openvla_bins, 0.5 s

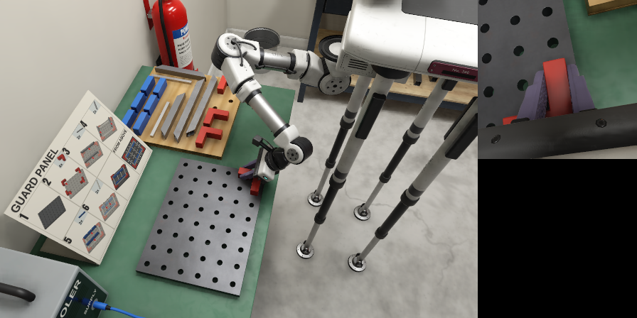R 21 43 1140, -66 30 69, 23 -79 56, 25. Base. Camera 999, 0 -58 -82

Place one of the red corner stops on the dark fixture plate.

127 128 126 127 128 128 87 128 128 128
